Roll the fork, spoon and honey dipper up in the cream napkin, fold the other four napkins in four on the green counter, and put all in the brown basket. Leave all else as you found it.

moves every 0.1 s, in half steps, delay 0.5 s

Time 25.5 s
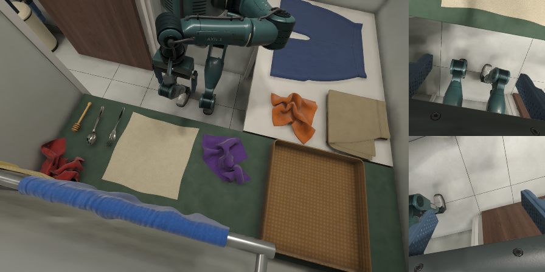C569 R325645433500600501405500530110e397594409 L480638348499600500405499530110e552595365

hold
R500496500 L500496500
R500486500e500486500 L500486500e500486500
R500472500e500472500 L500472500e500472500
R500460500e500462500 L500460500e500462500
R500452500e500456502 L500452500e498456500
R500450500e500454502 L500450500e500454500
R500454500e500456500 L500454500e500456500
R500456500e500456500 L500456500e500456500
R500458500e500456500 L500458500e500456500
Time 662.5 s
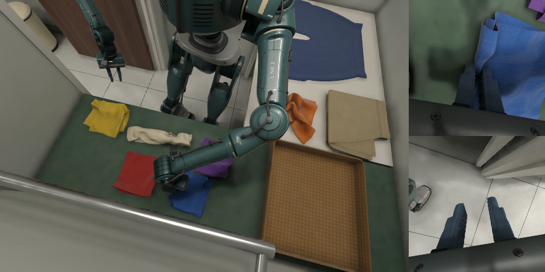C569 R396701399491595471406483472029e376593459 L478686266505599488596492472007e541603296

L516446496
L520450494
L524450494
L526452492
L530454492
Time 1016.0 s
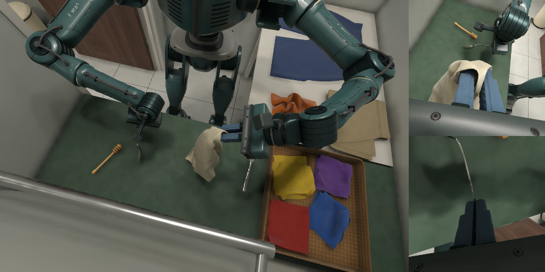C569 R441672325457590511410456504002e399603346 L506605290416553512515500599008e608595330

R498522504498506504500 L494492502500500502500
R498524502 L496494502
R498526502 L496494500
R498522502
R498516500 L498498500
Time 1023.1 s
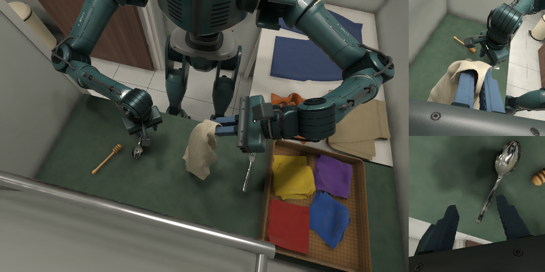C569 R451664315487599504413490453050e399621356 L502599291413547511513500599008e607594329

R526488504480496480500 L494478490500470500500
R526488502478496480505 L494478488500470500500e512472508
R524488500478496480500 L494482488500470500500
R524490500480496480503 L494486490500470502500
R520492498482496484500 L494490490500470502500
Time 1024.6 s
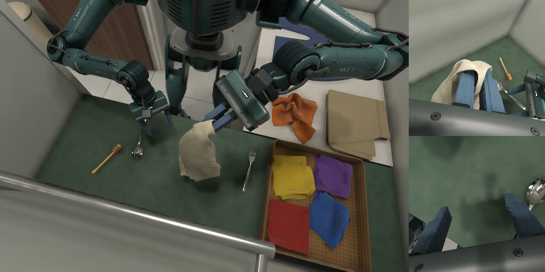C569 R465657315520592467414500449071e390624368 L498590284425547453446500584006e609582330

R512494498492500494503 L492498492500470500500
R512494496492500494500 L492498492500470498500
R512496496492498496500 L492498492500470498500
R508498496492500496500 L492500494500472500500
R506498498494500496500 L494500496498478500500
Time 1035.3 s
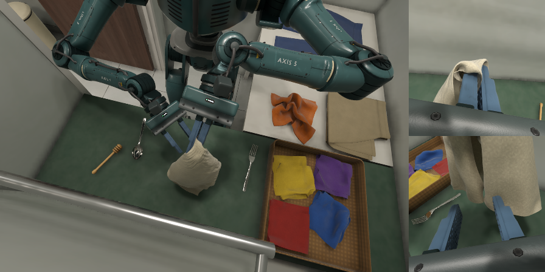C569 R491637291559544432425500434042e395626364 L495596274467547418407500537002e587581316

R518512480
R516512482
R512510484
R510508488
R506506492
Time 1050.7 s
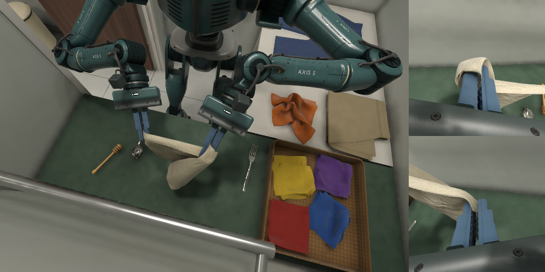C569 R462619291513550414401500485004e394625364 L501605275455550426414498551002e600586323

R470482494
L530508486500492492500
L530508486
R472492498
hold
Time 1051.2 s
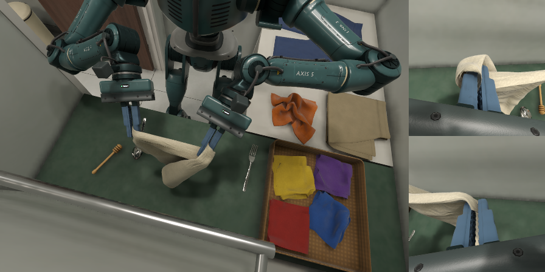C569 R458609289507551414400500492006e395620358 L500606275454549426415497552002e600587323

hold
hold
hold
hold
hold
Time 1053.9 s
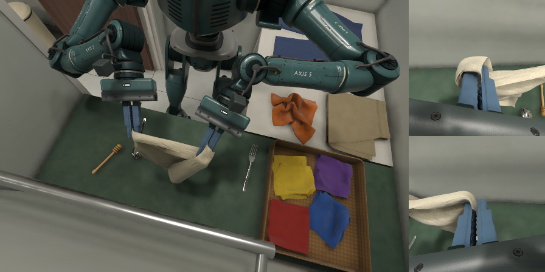C569 R460607287504551414400500495004e399619354 L500605275456549425414499550002e599586322

hold
hold
hold
hold
hold
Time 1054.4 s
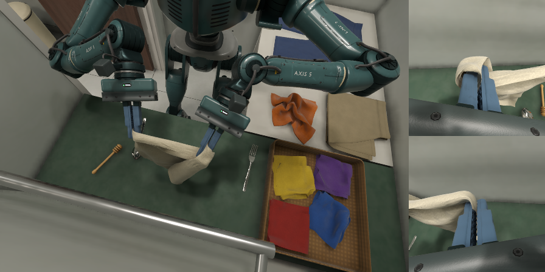C569 R460607287504551414400500495004e399619354 L500605275456549425414499550002e599586322

hold
R496492496498508500500 L504506498
R502492494 L494504500502498494500
R506492492498510498500 L490504500502502494500
R508492494496508498500 L490502502502508494500
L494502504504518492500e508484504
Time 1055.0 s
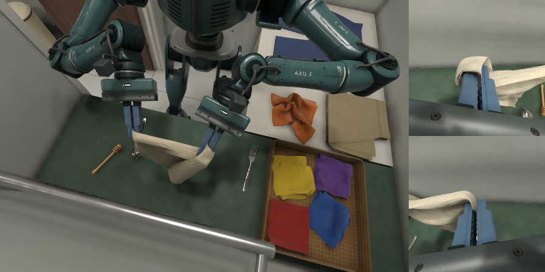C569 R460607287504551414400500495004e399619354 L500605275456549425414499550002e599586322

L496502506506526492500
R502498502 L500502506508528494500
L502502504508530494500
R500500504 L504500504506530494500
R498500504 L506500502506530494500
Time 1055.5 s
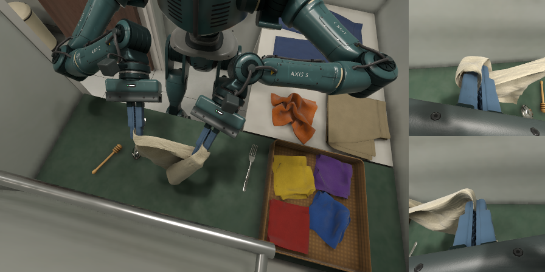C569 R462605286500549413400500501002e402619351 L497606275453553429417502556002e597585321

R496500504 L506502504506530494500
R496500504 L508504504506530492500
L510504502508530492500
R494498502 L512504502508530492500
R494498504 L512504502506530490500e500496500
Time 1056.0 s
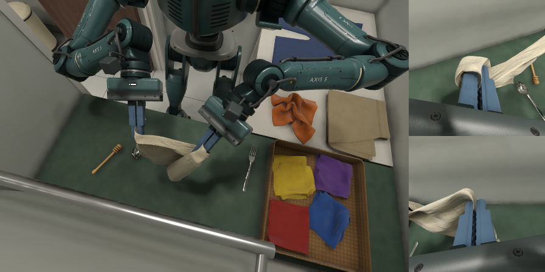C569 R463605287500549413400500500002e402619351 L497606277439559447436502577002e603582325

R494498504 L512506504504530488500e498496498
R494498504 L514506504502530488500e494498496
R492498504 L516508502502530488500
R492498504 L516508502504530486500
R492498506 L518508504504532486500
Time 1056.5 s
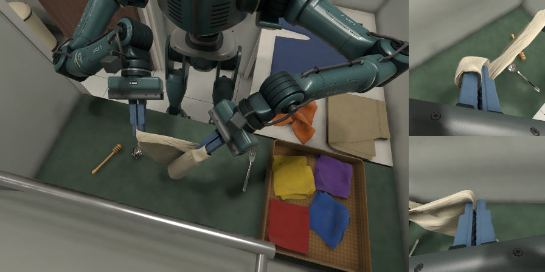C569 R463605288501550413400500499003e402619351 L498606278430565469460500591002e604581326

R490498506 L518506504502528488500
R488496504 L518506502502524488500
R488496502 L518508500502520488500
L518508498500514490500
R486496500
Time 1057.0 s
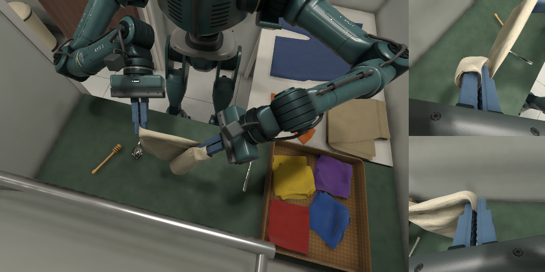C569 R464606290502550413400500498004e403620351 L499606279430571491487500599002e601582323

hold
R484496500
hold
hold
hold
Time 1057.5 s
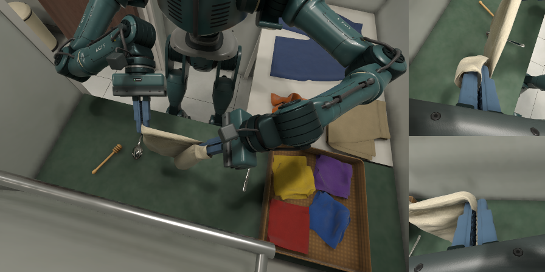C569 R465606290502550413400500497005e403620351 L500606280432574501501500600002e598582321

hold
hold
hold
hold
L508506500504496494500
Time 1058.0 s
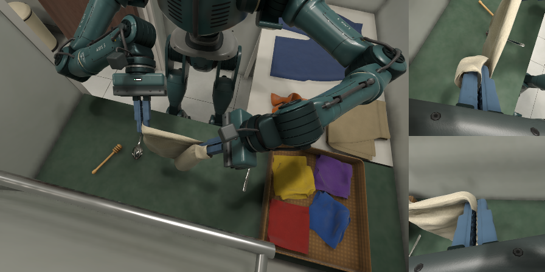C569 R465606291502550413400500497004e403620351 L500606280432574501501500600002e598582321

R484494498500508500500 L500506502510490494500
R486494498 L494506504514486494500
R490494498498508498500 L492504506518480494500
L496504506520478496500
L504504502522478496500
L506504500522478496500e502486502
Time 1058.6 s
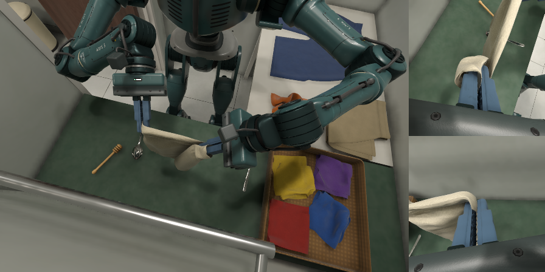C569 R465606291502550413400500498004e403620351 L499606280433574501498497600002e597582321

R494498500 L506504500522476496500
R494498500500502500500 L504504500520476498500
L504504500520476498500
L506502500522476498500
R494500500 L504502500522476498500
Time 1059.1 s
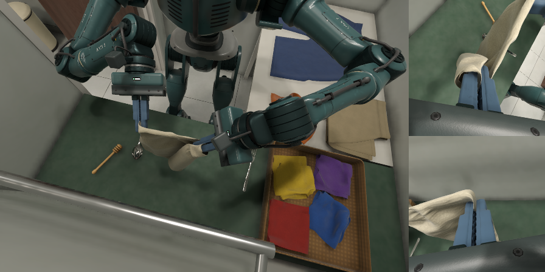C569 R464606290500550413400501501002e404620351 L497606281434575501480480596002e596580320

L504504500522476496500
L504504500522476496500
L504502500520478498500
R496498500 L504502500520478498500
L502502500520476498500
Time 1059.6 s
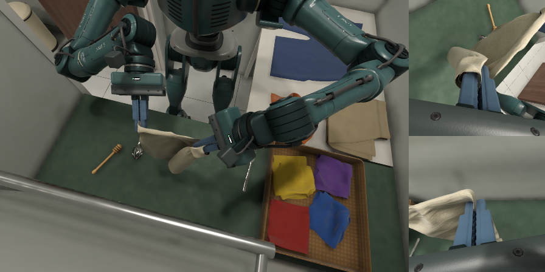C569 R464605290499550413400500501002e403620351 L497606281434575501460463584002e596579321

L502502500522476498500
R496500500 L504502500522476498500
L502502500520476498500
L502500500520476498500
L502500500520476500500e502490502
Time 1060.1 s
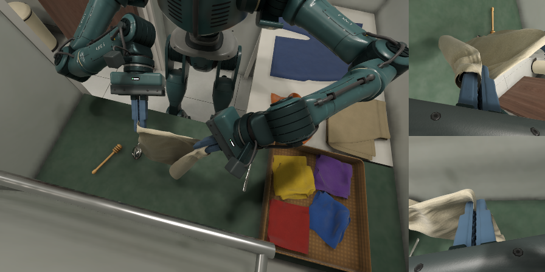C569 R463605291499550413400501501002e403620351 L498607281434575501443449565002e596578321

R498500500 L502502500520476500500
L502502500520476500500
L502500500520478498500
L502500500520478498500
R498498502 L500500500520478500500
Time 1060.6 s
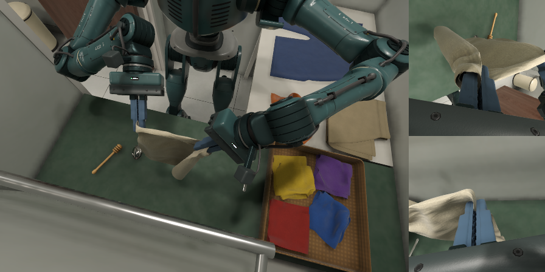C569 R463605291499550413400501501002e403620351 L498607281434576501431440540002e596576321

L502500500520476500500
R498500500 L502500500520476500500
L502500500520478500500
L502500500520478498500
L502498498520476498500e500488502
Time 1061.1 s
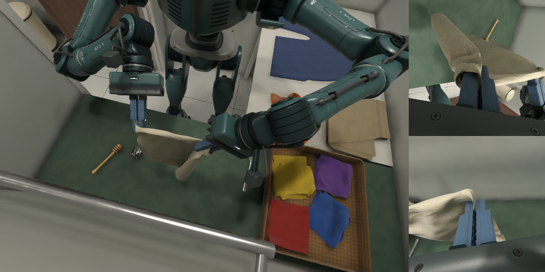C569 R463605291499550413400501502002e402620352 L498607281435576501425435513002e597575321

R498500502 L502500500520476500500
L502500500520478500500
L504500500520478500500
L504500498520478500500
R498500500 L504500498520476498500
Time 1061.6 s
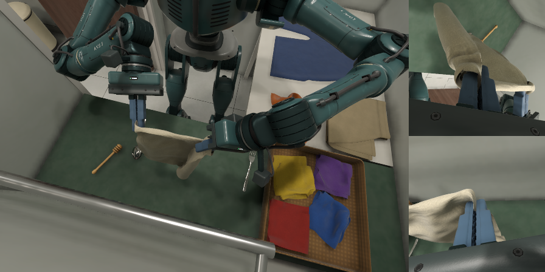C569 R462605291499550413400501502002e402620352 L499607281435576501425436484002e597573322

L504500498520476498500
L502500500520478500500
R498500500 L504500500520478500500
L504500500518476500500e502486504
L504500500520476498500
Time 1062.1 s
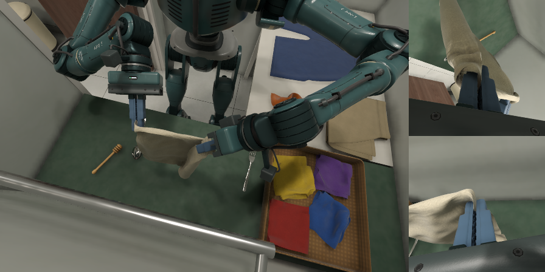C569 R462605291499550413400501501002e402620352 L499607281434575502432441456002e597572322

L504500498520478498500
R498500500 L504500498520478500500
L504500498518480500500
L504500500514482500500
L502500500510486500500
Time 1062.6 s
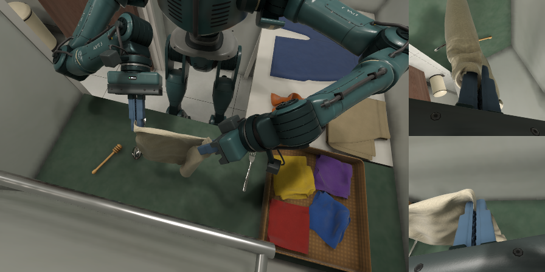C569 R462605291499550413400501501002e402620352 L500607281434575501444452432002e598570323

R498500500 L502500500508490500500
hold
hold
hold
hold
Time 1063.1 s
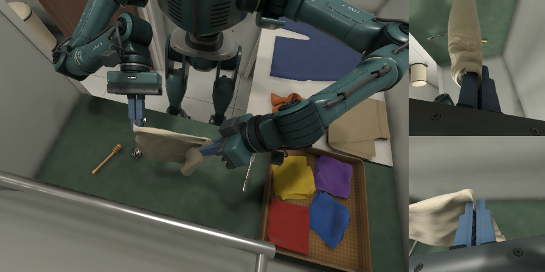C569 R462605291499550413400501501002e402620352 L501607280434575501458465416002e598569323

hold
L504500500
L508500498
L510500496
L512500496
L514500498
R500500500500500500500 L498500502
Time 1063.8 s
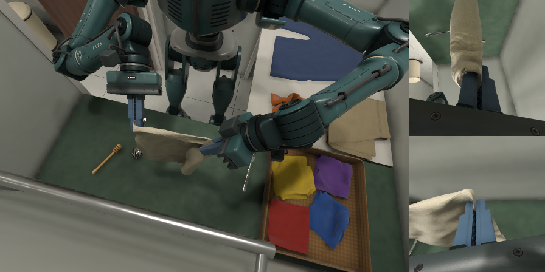C569 R461605291499550413400501501002e401620352 L501607280434575501461467414002e599569323

hold
hold
hold
hold
hold
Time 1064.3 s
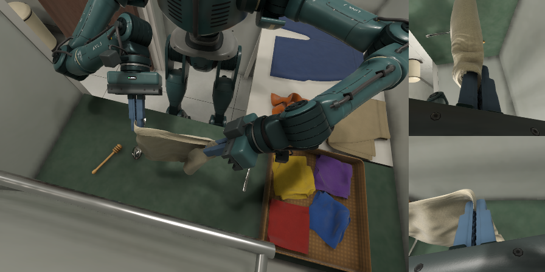C569 R462606291500550413400500500002e401620352 L503606280434575501461467414002e599570324

hold
hold
hold
hold
hold
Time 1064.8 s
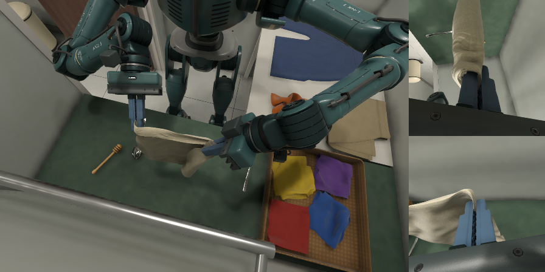C569 R462606291500550413400500501002e401620352 L502607280434575501461467414002e599569324

hold
hold
hold
hold
hold
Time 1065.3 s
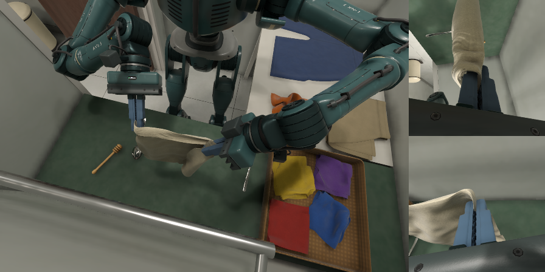C569 R462606291500550413400500501002e401620352 L502607280434575501461467414002e599569324

R492494488500502500500 L494494488496500500500
R486488474 L486486472490500502500
R478484458500504500500 L478480456482500504500
R474484450500506500500 L472480446478500506500
R474488448500506500500 L471484444476500508500
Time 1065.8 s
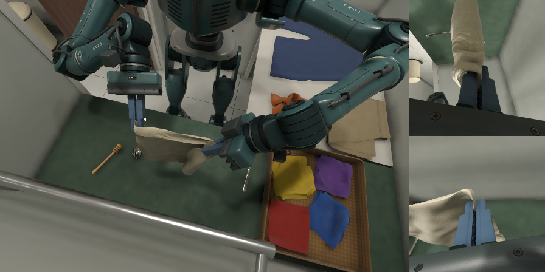C569 R462606291500550413400500501002e401620352 L502607280434575501461467414002e599569324

R476494448 L474492446476500508500
R474502446 L474500446478500506500e474502486
R472508448 L474510448482500506500
R476514456 L478516456482500506500
R482520464 L484520464484500506500
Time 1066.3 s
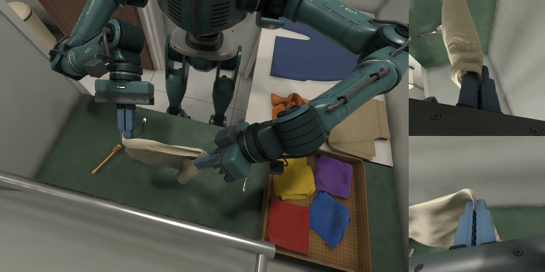C569 R456602280496550414400500505002e401617351 L496602268431572490463453420002e593569320

R490526480500502500500 L492524480490500504500
R496530496502502500500 L498530494
R502538506504500500500e494510512 L502540504502500498500
R502546508504500500500 L504546508506500496500
R502550510506500500500 L504550512508500496500
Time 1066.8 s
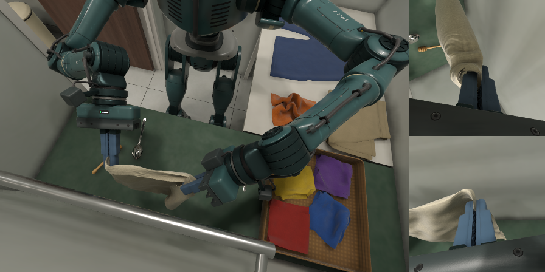C569 R450605267496550414400500505002e400617351 L490605256427565478465438430002e587573317

R504550514508500500500 L506548516508498496500
R508550524508500500500 L510550524508498494500
R510552534510502500500 L512552534508500494500e514506506
R512552542512502500500 L514552542508500492500e520500510
R514554548514500498500 L516552550508498492500e520498510
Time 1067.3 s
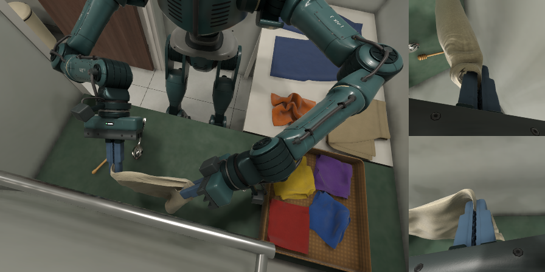C569 R450616268496553415400500505002e400621355 L490616256428566480465440428002e587578316

R514554550514500498500 L518552552508498492500
R516554552514500500500 L518552552510500492500
R516550548512500500500 L518550550510500492500
R514552546514500500500e498514518 L516550548508500492500
R512552546514500500500 L516550546506500492500
